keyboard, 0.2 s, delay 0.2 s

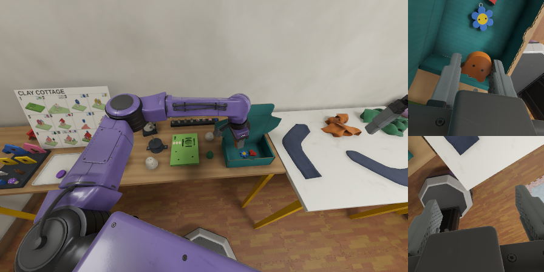R 517 273 246, 0 100 0, 95 0 -32, 94. L 150 481 377, 19 98 6, 27 0 -96, 37. Base. Head 18 49. Camera 1404, 0 76 65, 100 0 0

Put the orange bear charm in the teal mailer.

L> x11
